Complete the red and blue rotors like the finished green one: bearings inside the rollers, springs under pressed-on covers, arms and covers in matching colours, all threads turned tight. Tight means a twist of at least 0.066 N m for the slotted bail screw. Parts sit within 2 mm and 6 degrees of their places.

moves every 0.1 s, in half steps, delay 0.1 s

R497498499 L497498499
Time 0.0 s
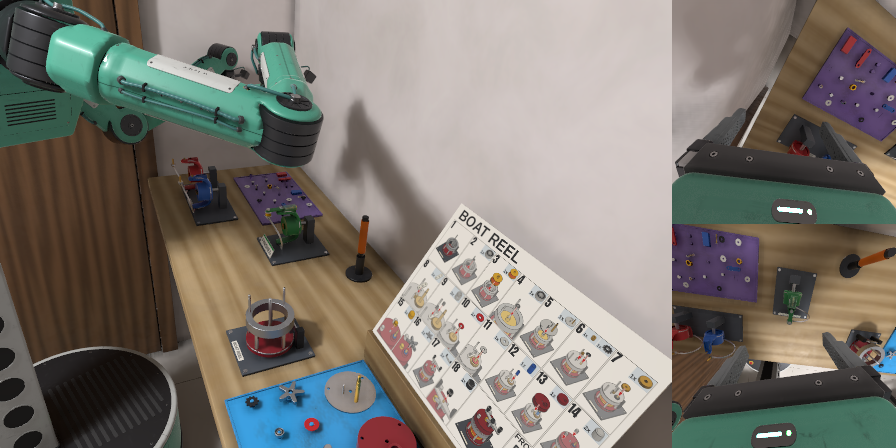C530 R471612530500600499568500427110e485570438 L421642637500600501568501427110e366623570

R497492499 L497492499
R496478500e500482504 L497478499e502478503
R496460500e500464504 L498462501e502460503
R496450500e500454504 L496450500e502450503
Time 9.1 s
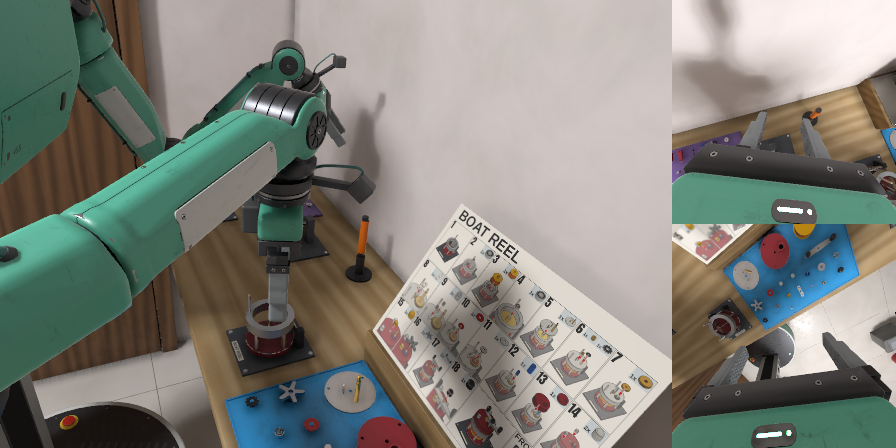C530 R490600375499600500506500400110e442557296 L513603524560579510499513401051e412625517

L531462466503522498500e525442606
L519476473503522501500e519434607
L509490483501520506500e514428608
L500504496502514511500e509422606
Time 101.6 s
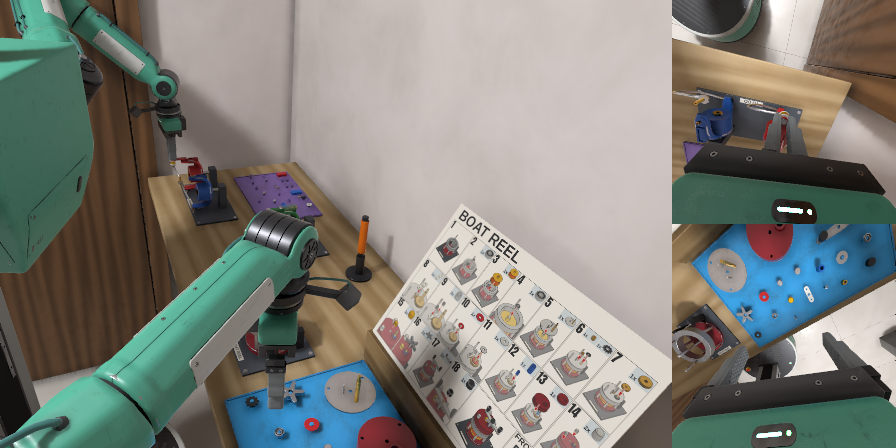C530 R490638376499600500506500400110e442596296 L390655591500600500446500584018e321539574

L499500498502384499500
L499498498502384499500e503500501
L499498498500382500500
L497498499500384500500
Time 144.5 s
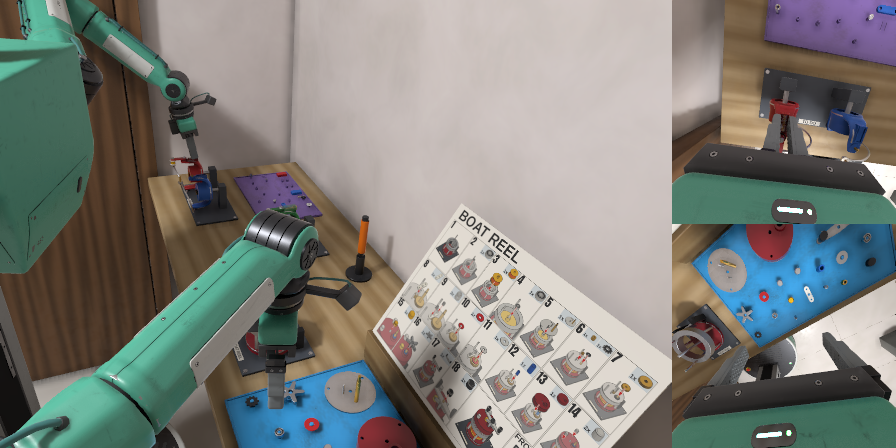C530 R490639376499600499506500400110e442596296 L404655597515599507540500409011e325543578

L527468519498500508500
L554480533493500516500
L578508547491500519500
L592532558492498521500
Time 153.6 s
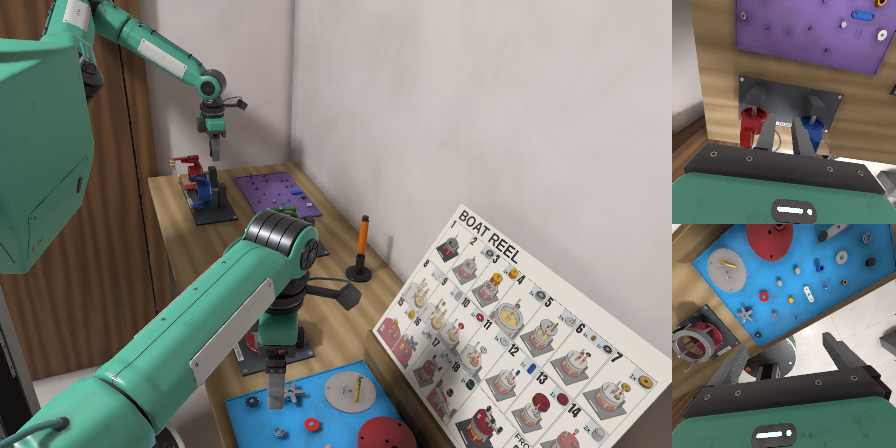C530 R490639376499600500506500400110e442596296 L425653588499600500541500409023e341551587

L609554453
L609554453
L611554452
L609556453
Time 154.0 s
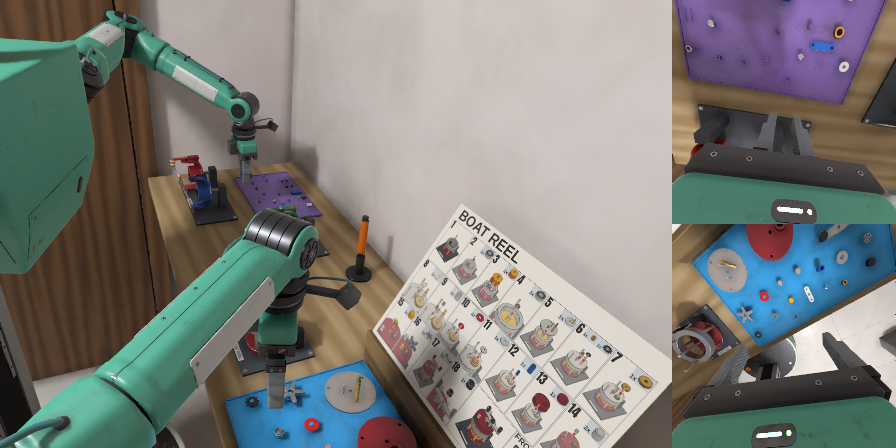C530 R490638376499600499506500400110e442596296 L448664579499600500541500409023e362569594

L604552456
L598550457e598580485
L578538464e582560482
L555526475e558538485
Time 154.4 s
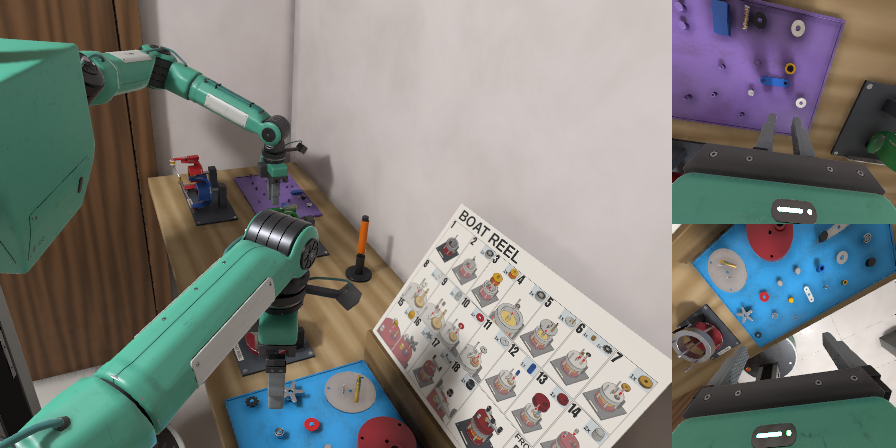C530 R490639376499600499506500400110e442596296 L467675571499600500541500409023e382588593

L525512488
hold
hold
hold
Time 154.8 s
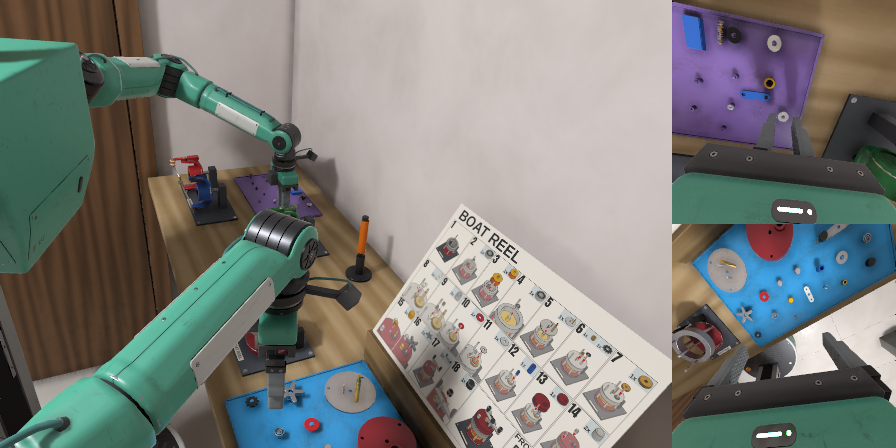C530 R490638376499600500506500400110e442596296 L475678567499600500541501409023e390593591

L497506499
L498516501
L498518501
L497512499
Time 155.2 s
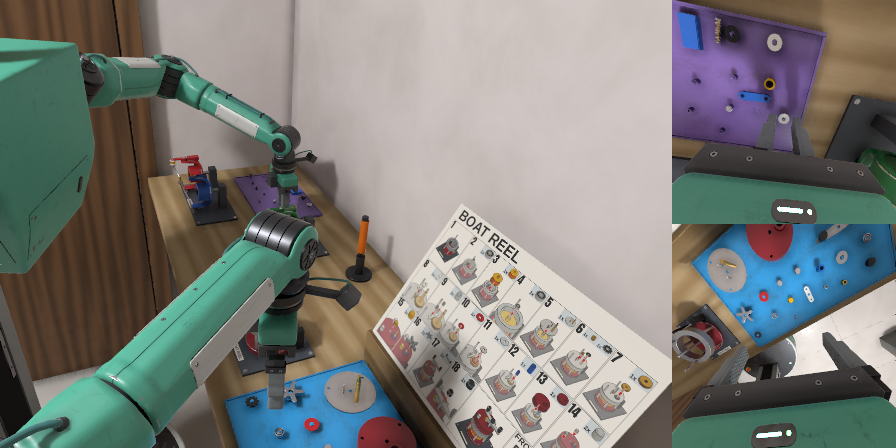C530 R490639376499600500506500400110e442596296 L475681568499600500541500409023e390594591

L496506498
hold
hold
L499498498500500500477
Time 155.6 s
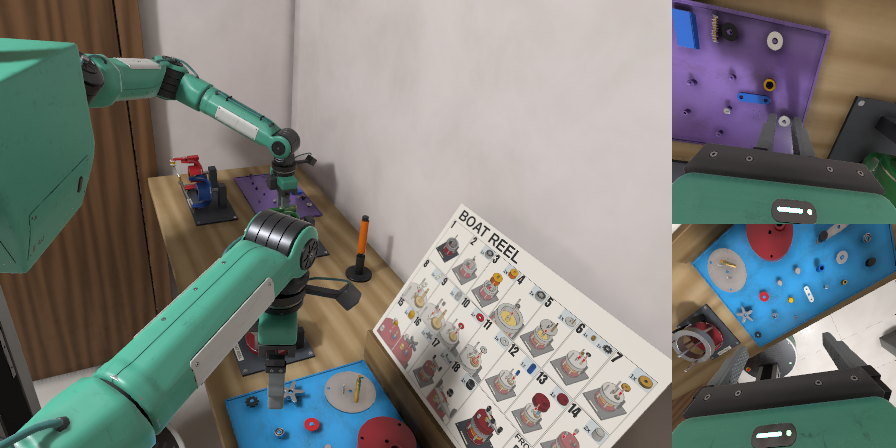C530 R490639376499600500506500400110e442596296 L474682567499600500541500409023e390594591

hold
hold
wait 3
L497482499
L496468500
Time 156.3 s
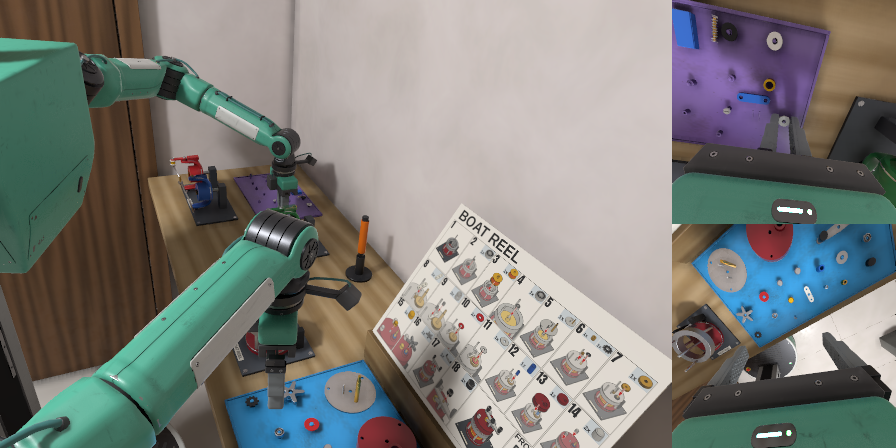C530 R490639376499600500506500400110e442596296 L475682567499600500541500409016e390595591

L486460499
L471460498
L444454496
L421444495
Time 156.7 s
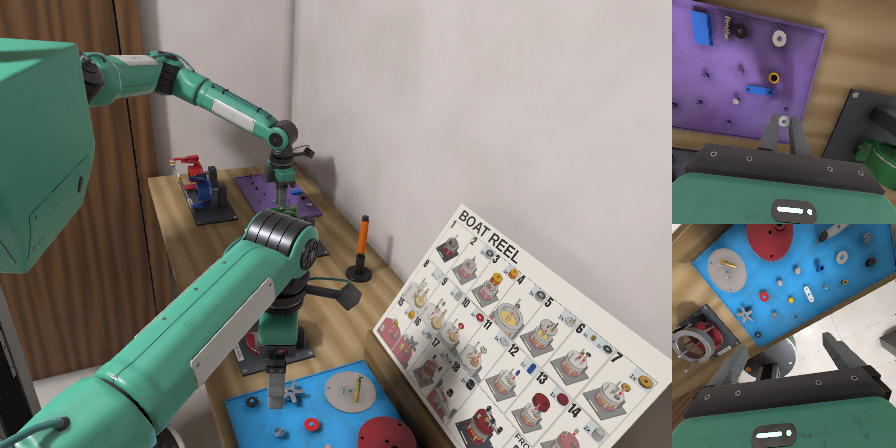C530 R490639376499600500506500400110e442596296 L472675567500600500541501409016e387591592

L402434495
L395430494500500500500
L391428492
L391430492
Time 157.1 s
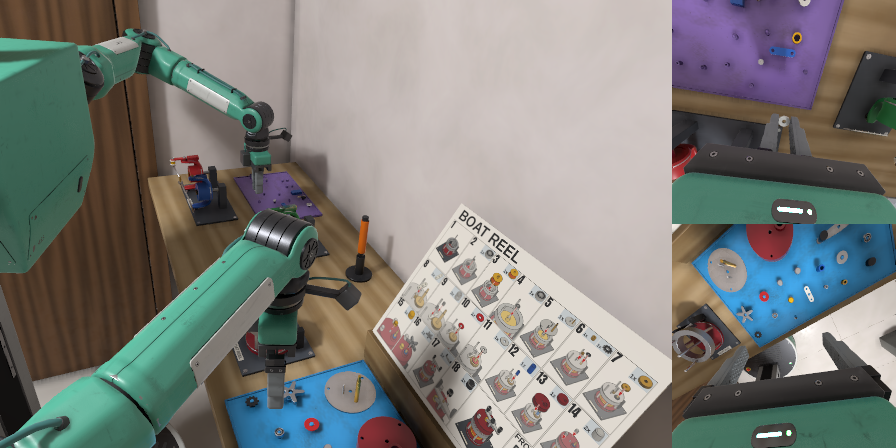C530 R490638376499600500506500400110e442596296 L454663567500600501541501409016e370577595

L389436493e403420480
L386446495498500501500e395422471
L381466491491500496500e391418457
L377488488483500494500e385416446
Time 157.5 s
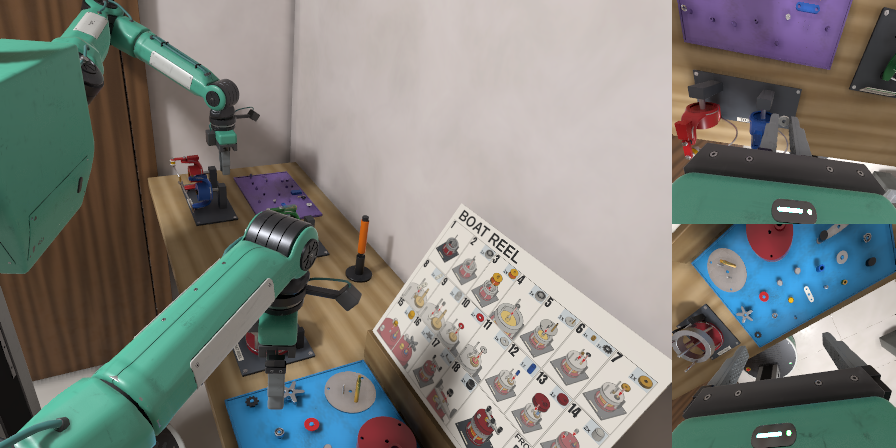C530 R490639376499600500506500400110e442596296 L431650565500600501541500409016e348559591

L382506488476500491500
L401516488475500489500
L431522494482500492500
L463524496491500496500
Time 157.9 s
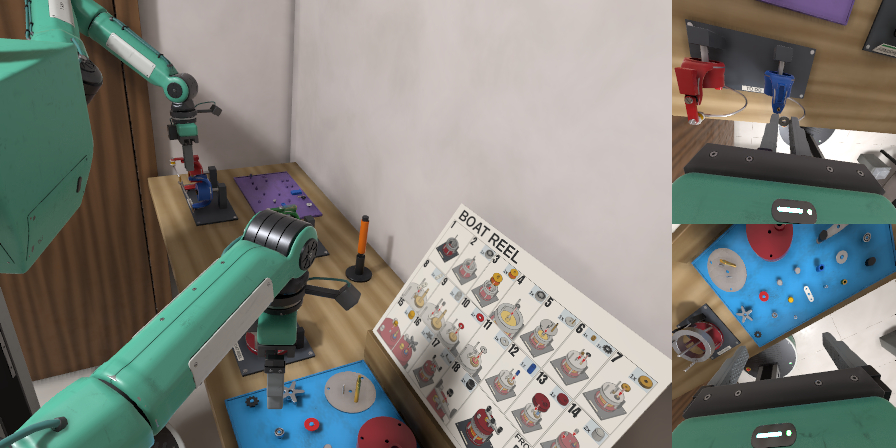C530 R490638376499600500506500400110e442596296 L407650563507599486540484410016e327544579

L485516497
L495506499498500501500
hold
hold
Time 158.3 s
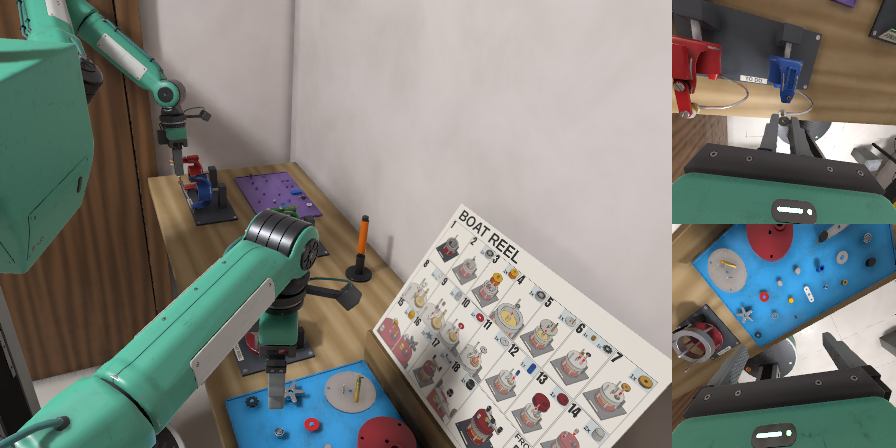C530 R490639376499600500506500400110e442596296 L403654563508598481540479411016e325543578

L497504499
L496508498
L498506497
L500502496
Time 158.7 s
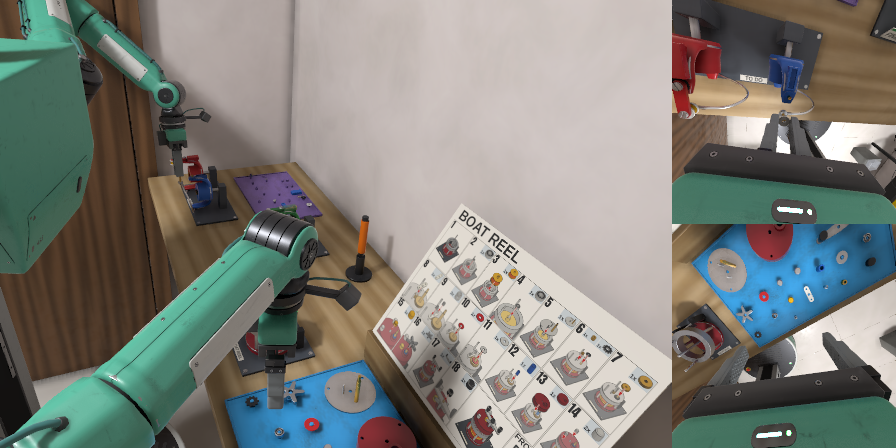C530 R490638376499600500506500400110e442596296 L402654563508598481540479411016e325543578

L500500496
L500500496503500501500
L498500497510500506500
L498502497519500509500e519502512
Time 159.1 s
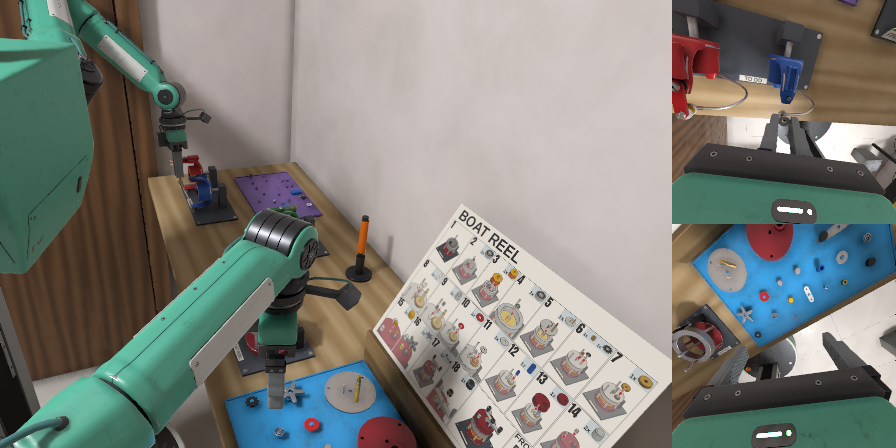C530 R490638376499600500506500400110e442596296 L403655562508598482540480411016e326543578

L496502498525500511500
L496500500525500511500
L496498500516500507500
hold
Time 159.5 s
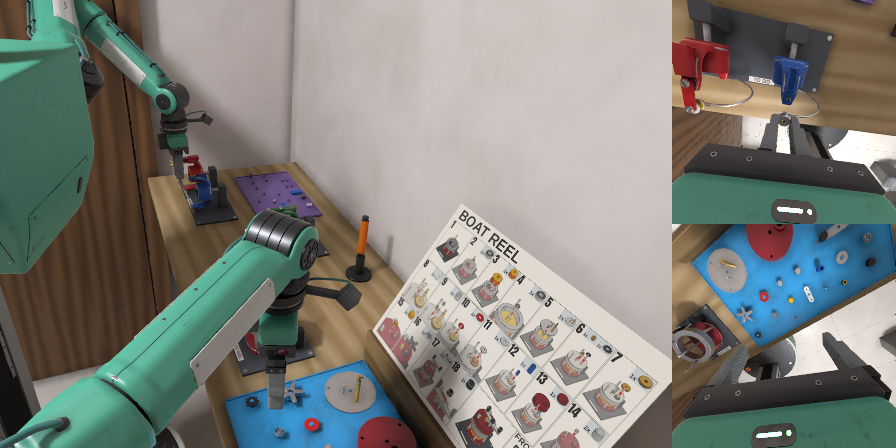C530 R490639376499600500506500400110e442596296 L403656562501600498541497409016e330543581

hold
hold
L497502499
L497506499
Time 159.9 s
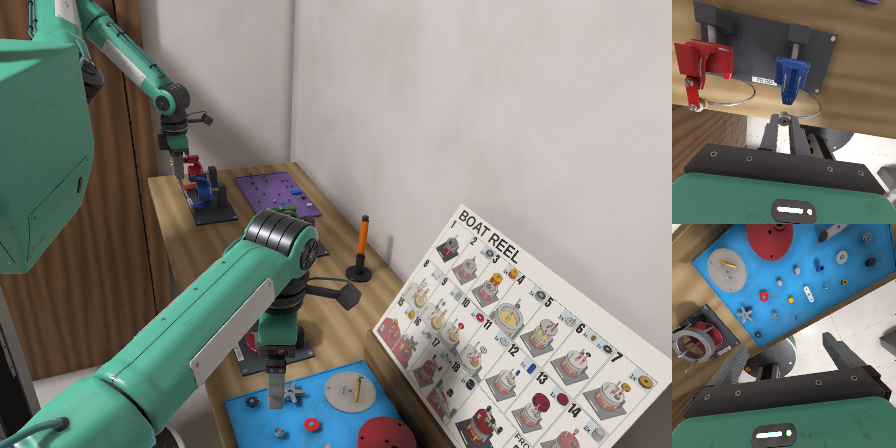C530 R490639376499600500506500400110e442596296 L403656562500600500541500409016e331544581

L497510499
L497510499
L497510499
L497508499
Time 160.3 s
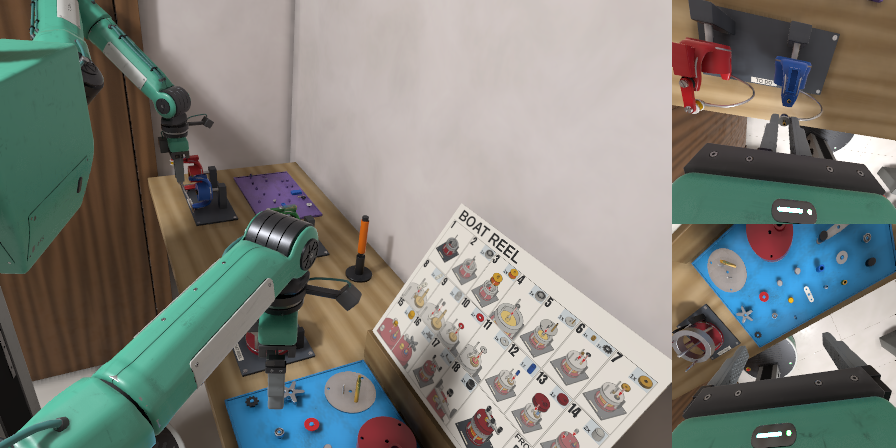C530 R490639376499600500506500400110e442596296 L403658562500600500541500409016e332544582

L497508499
L497508499
hold
hold
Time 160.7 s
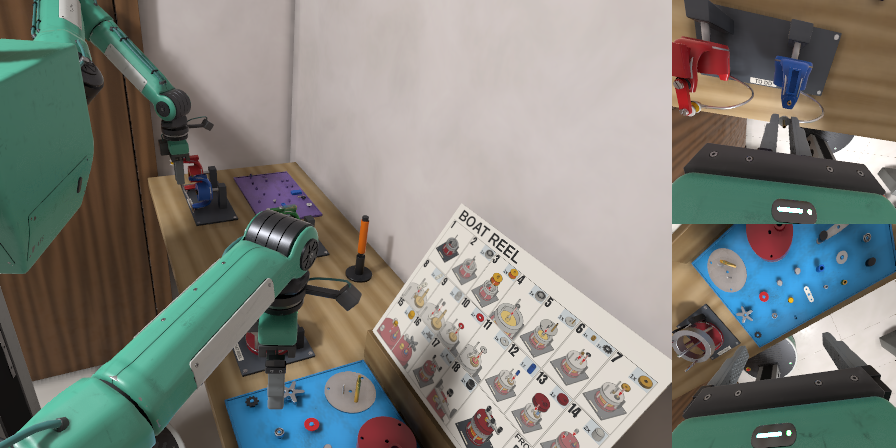C530 R490639376499600500506500400110e442596296 L403659562500600500541500409016e333545583

L497498499
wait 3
L497498499500500500510
L497498499500500500507
hold
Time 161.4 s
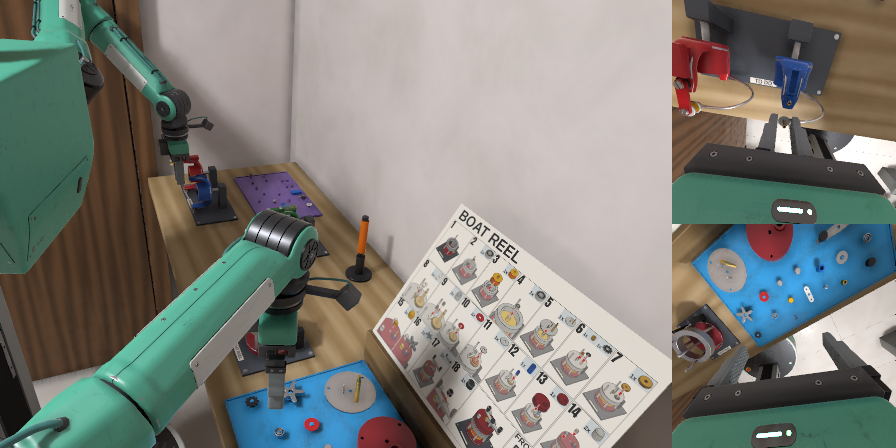C530 R490639376499600500506500400110e442596296 L403659562500600500541500409026e333545583

hold
hold
hold
L499484498
L499468498500500500492
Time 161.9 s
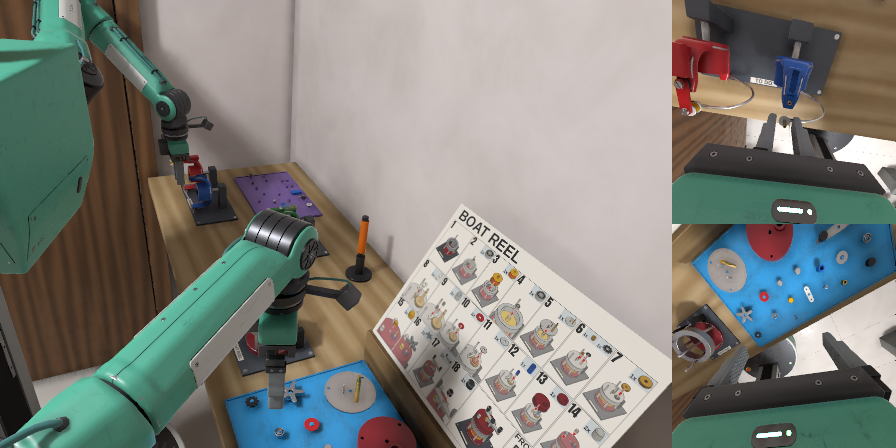C530 R490639376499600500506500400110e442596296 L402659562500600500541500409023e333545583

L503460505
L510460517
L527468547
L545478573
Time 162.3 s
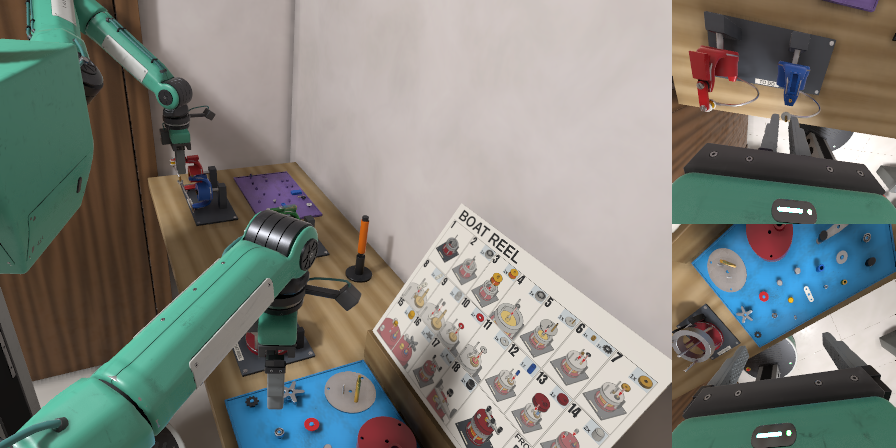C530 R490638376499600500506500400110e442596296 L404651565500600500541500409015e330542580

L560490595e530532524
L565502603e539544531
L566518605
L562532603
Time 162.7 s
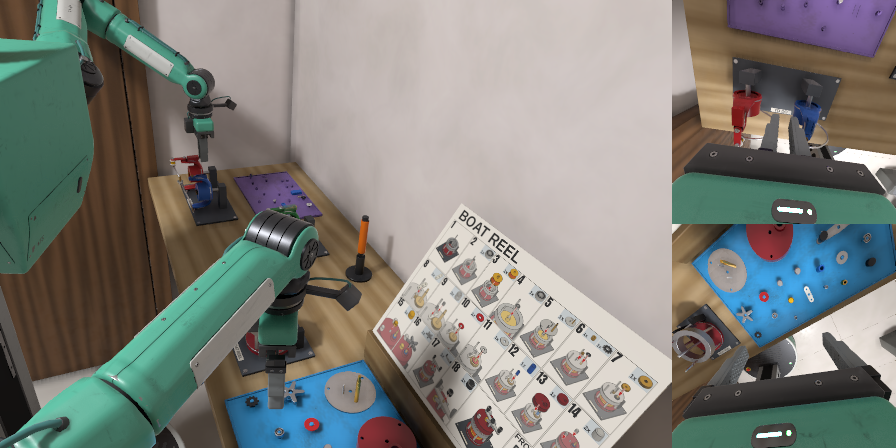C530 R490639376499600500506500400110e442596296 L415650582500600500541500409015e335547584

L558548596
L556558592
L554566589
L553570587
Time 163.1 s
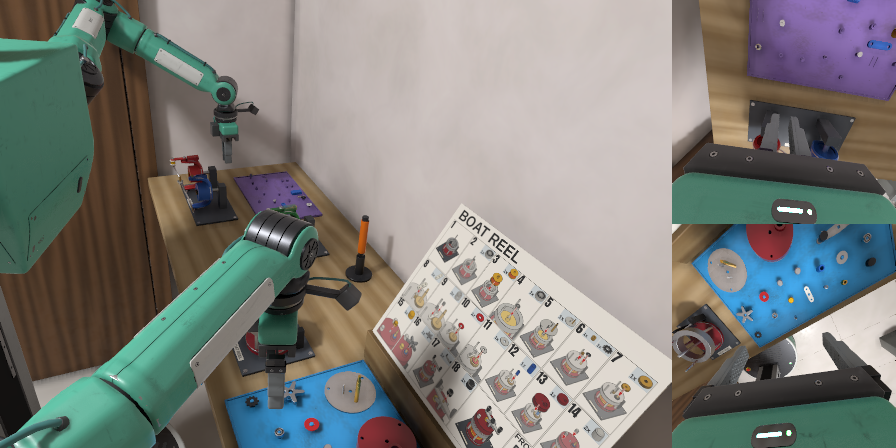C530 R490639376499600500506500400110e442596296 L430661605500600499541499409015e348558591

L551570584
L546566579
L536552562
L524536541
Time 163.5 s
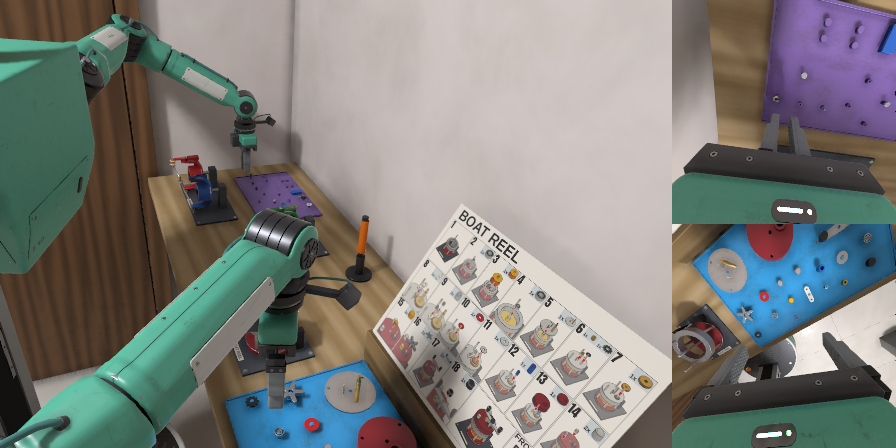C530 R490638376499600499506500400110e442596296 L440675622499600499541499409015e363572595

L509516520
hold
hold
L499498498
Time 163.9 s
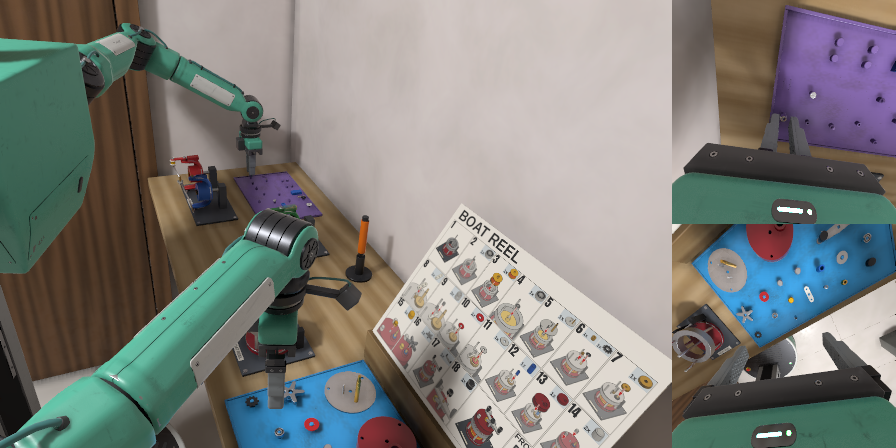C530 R490638376499600500506500400110e442596296 L443679626500600500541500409015e368577595

hold
L500504500
L498510501
L497512499
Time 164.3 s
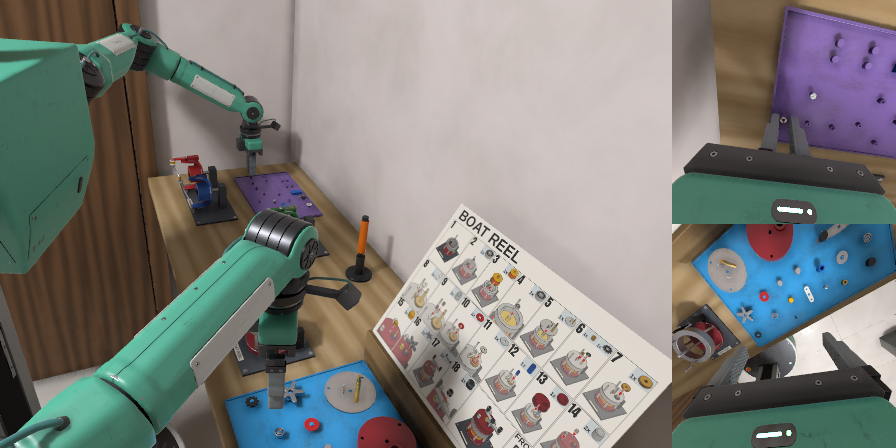C530 R490639376499600499506500400110e442596296 L443679626500600500541500409015e369577595

L498510497
L498504497
hold
hold
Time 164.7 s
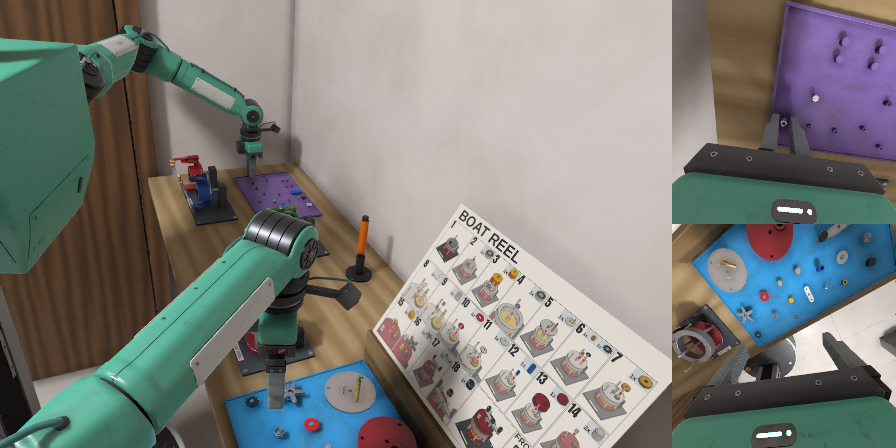C530 R490638376499600499506500400110e442596296 L443682626500600500541500409015e369578595

L499498498500500500485
hold
hold
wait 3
L498484497
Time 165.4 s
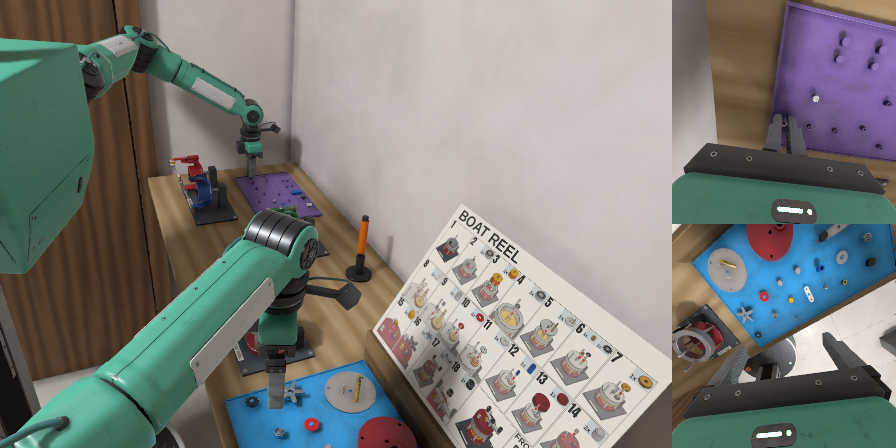C530 R490638376499600499506500400110e442596296 L443682626500600500541500409008e370578595

L497468495
L490458487
L481456476
L468448454
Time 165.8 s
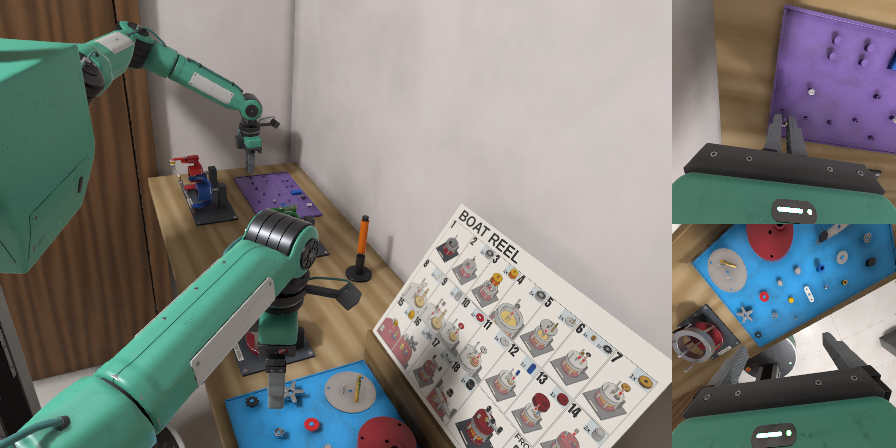C530 R490639376499600499506500400110e442596296 L442676625500600500541500409008e367575595

L455438431
L444430417e432442486
L441428411e429444481
L439432408e429444477
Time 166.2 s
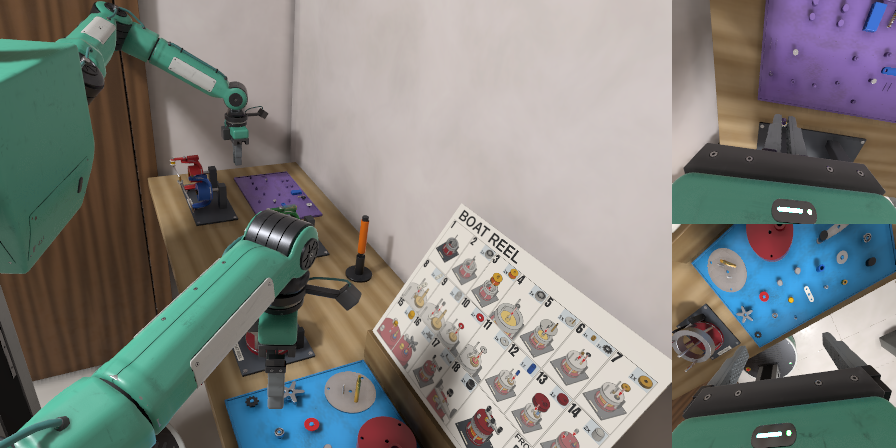C530 R490639376499600499506500400110e442596296 L433663611500600501541501409008e355564593

L437436405
L433446400
L431456397
L430470392491500496500
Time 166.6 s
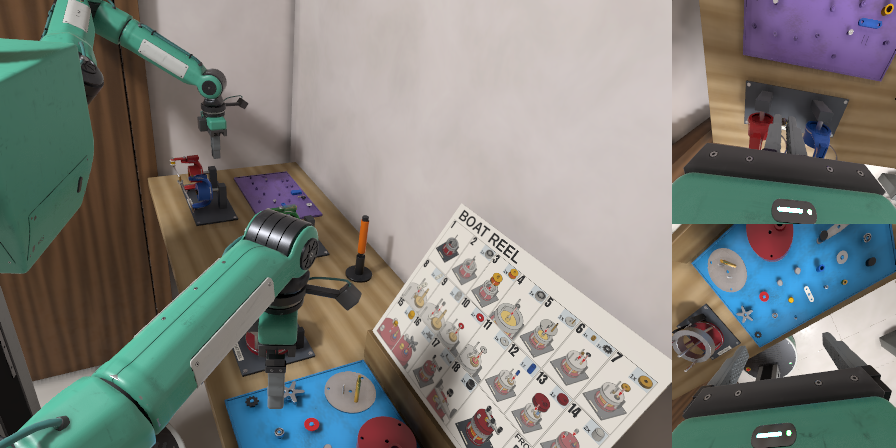C530 R490639376499600499506500400110e442596296 L420651591500600501541501409008e340552587

L431484390482500492500e440466461
L437500396476500491500e445478465
L445514405473500490500e453488472
L462522434480500493500
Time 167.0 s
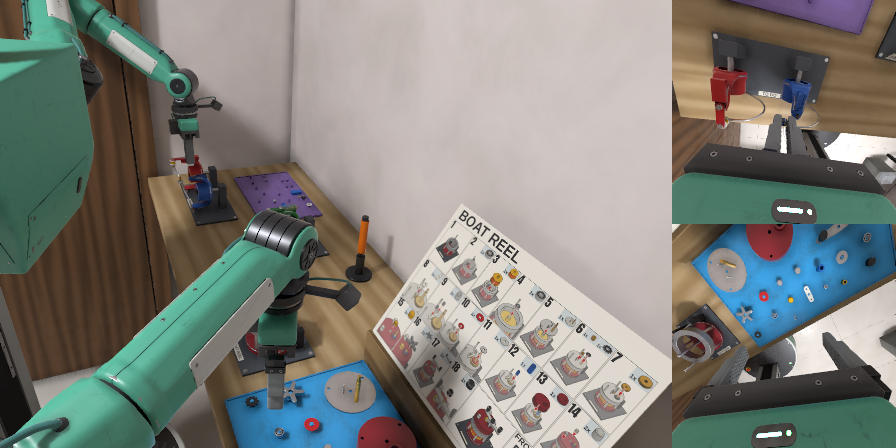C530 R490638376499600500506500400110e442596296 L407649570505599489541488409008e327543579

L479524464488500495500
L492516486
L497506495
hold
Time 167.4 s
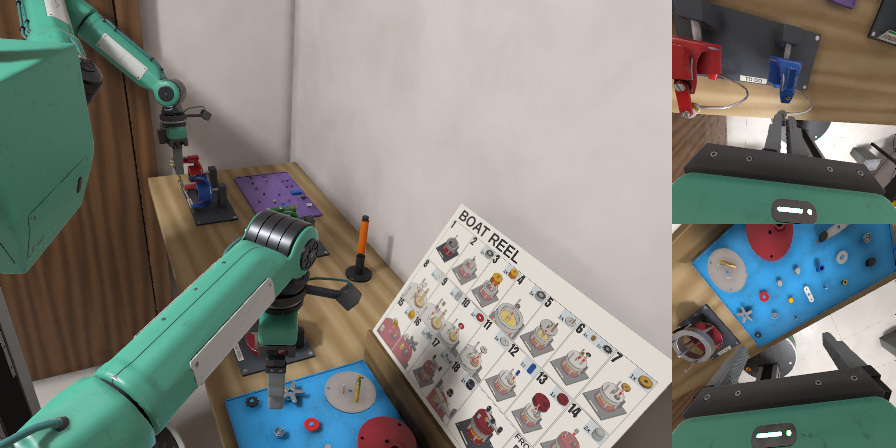C530 R490639376499600500506500400110e442596296 L403653563508598481540479411008e324543577

hold
L496504500
L496508500
L499506498
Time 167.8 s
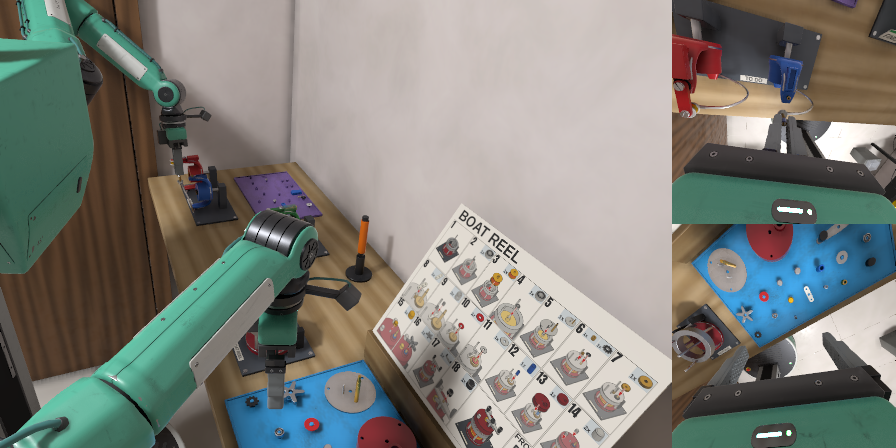C530 R490639376499600500506500400110e442596296 L402654563508598481540479411008e324543578

L501502497
L500502496
L500502496503500501500
L500502496510502506500
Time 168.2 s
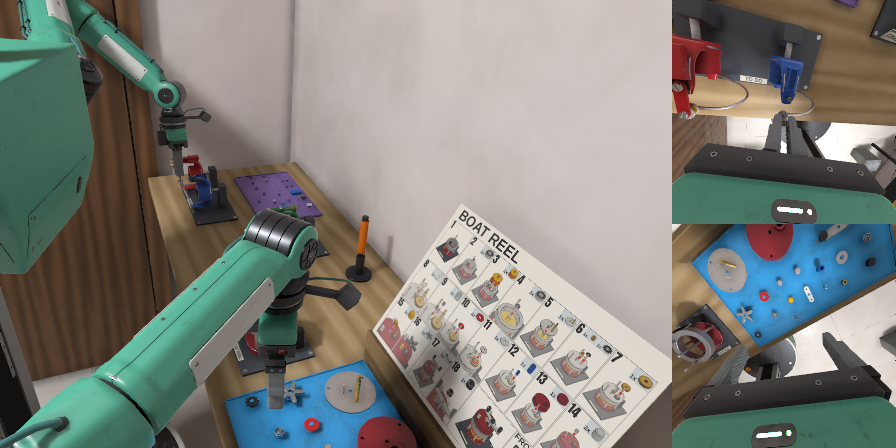C530 R490639376499600500506500400110e442596296 L403655562508598481540480411008e325543578

L498502497519502509500
L497500499525500511500
L497498499525500511500
L497498499516500507500
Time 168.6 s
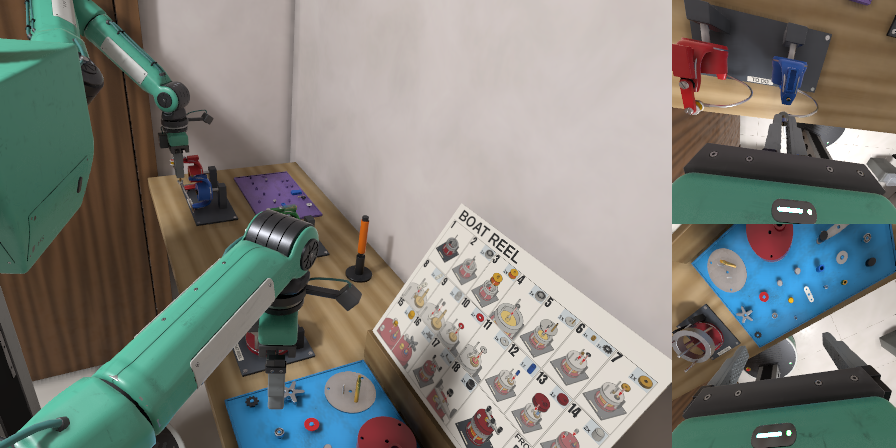C530 R490639376499600500506500400110e442596296 L403655562501600495541495409008e329543580

hold
hold
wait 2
L497502499
L497504499
